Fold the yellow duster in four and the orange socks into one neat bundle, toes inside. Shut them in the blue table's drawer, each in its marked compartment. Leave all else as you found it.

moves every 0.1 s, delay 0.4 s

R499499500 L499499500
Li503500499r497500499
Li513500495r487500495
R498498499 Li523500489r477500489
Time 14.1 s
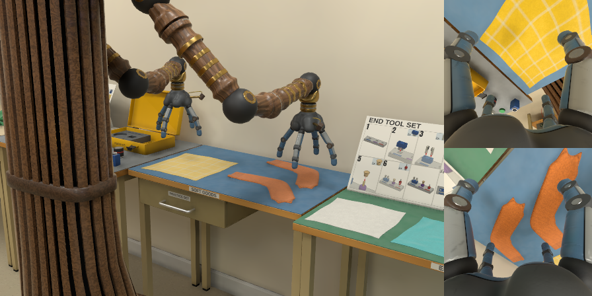C515 R580637720500600500414500551195t500390679i609500679m500609679r391500679e513572640 L452630809500600500586500449196t500610679i610500679m500390679r390500679e420565710

Li529500483r471500483
Li523500484r477500484
Lr488500490
Li505500495r495500495
Li504500496r495500496
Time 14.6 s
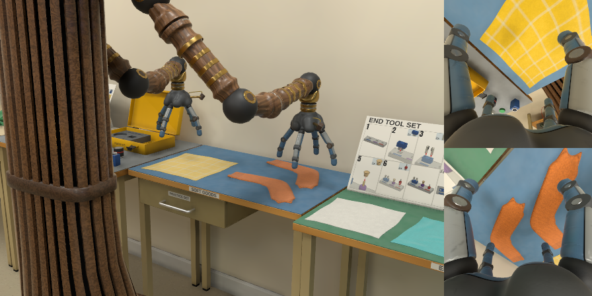C515 R580637720500600500414500551195t500390679i609500679m500609679r391500679e513572640 L452630809500600500586500449196t500610679i627500671m500390679r373500671e420565710

Li505500496r495500496
Ri503500499r497500499 Li503500497
Ri513500494r487500494 Li504500496r497500497
Ri523500489r477500489 Li501500499
Ri526500486r474500486 Li501500499
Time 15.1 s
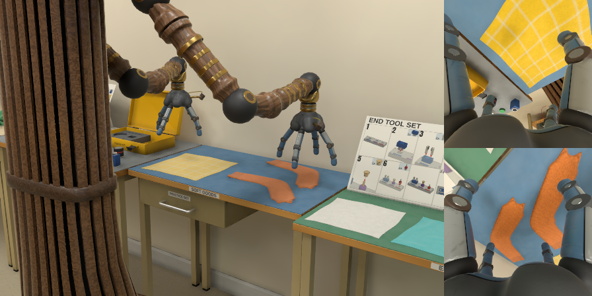C515 R580637720500600500414500551195t500390679i609500679m500609679r391500679e513572640 L452630809500600500586500449196t500610679i642500661m500390679r358500661e420565710

Ri521500486r479500486
Ri514500489r486500489
Ri505500495r495500495
Ri505500496r495500496
Ri505500496r495500496
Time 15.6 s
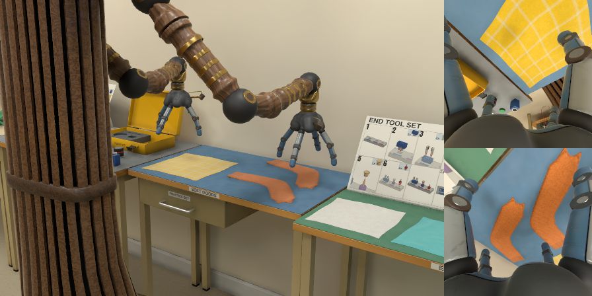C515 R580637720500600500414500551195t500390679i636500666m500609679r364500666e513572640 L452630809500600500586500449196t500610679i646500658m500390679r354500658e420565710

hold
R498499500i504500496r496500496 L497500500 B500499500
R497499501 L496500501
R497499502 L496499501 B500498499
R496499503 L496499502 B499496499
R495499503 L495499502 B499495499
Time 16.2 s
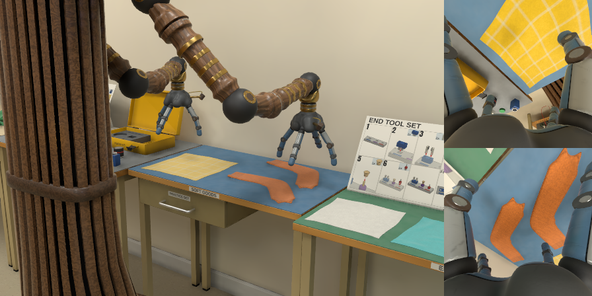C515 R580637720500600500414500551195t500390679i644500660m500609679r356500660e513572640 L452630809500600500586500449196t500610679i646500658m500390679r354500657e420565710

R494499504 L494499502 B499495499
R494498505 L493499504 B500495499
R493498506 L492500505 B499494499
R492499507500499500500 L492500505500499500500 B499493499
R491499507 L491499505 B499492499
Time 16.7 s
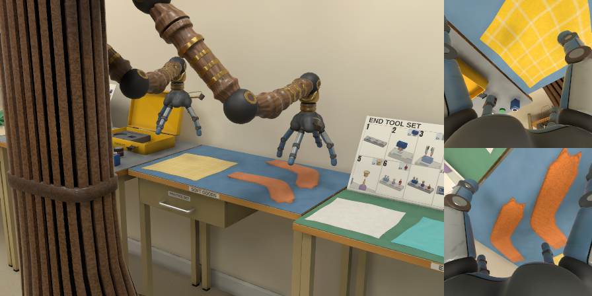C515 R580637719500600500414500551195t500390679i646500657m500609679r354500657e514573639 L451630809500600500586500449196t500610679i646500658m500390679r354500657e421565709

R491499507 L491498505 B499492498
R491499508 L490499506 B499491498
R490499509 L489500507 B499490498
R490499509 L488500507 B498489498
R490499509500499500500 L488499507500499500500 B498489498
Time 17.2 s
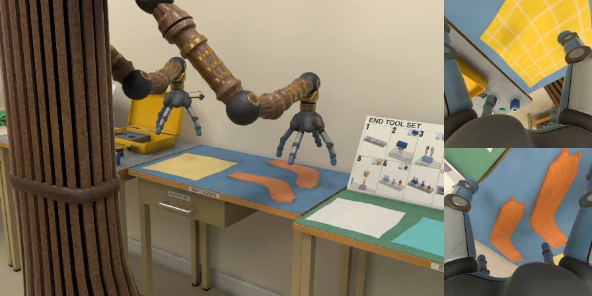C515 R580636720500600500414500551195t500390679i646500657m500609679r354500657e516573638 L451630809500600500586500449196t500610679i646500658m500390679r354500657e423566709

R489498509 L487499508 B499489498
R488499511 L486499509 B499488497
R487499512 L485500510 B498487497
R487499512500499500500 L486500509500499500500 B498487497
R487499512 L485499509 B498486497
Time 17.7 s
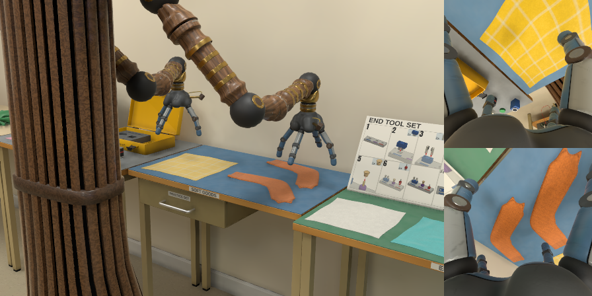C515 R580637720500600500414500551195t500390679i646500657m500609679r354500657e519575636 L451630809500600500586500449196t500610679i646500658m500390679r354500657e427567708

R487499512 L485499510 B498485497
R486499513500499500500 L485499510 B498485497
R486499513 L484499510500499500500 B498485497
R486499514 L483500511 B498485497
R485498514 L483500511 B498485497
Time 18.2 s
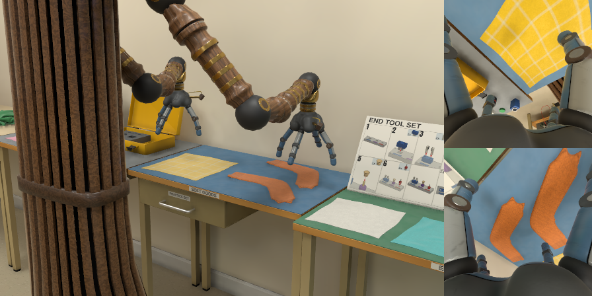C515 R580637720500600500414500551195t500390679i646500657m500609679r354500657e523576633 L451630809500600500586500449196t500610679i646500658m500390679r354500657e433569707

R484498514500499500500 L482499511500499500500 B498484497
R484499514 L482499511 B498484497
R485500514501499500500 L483499511 B498484497
R485499515 L483499512501499499500 B498483497
R484498515500499500500 L482500512 B497483497
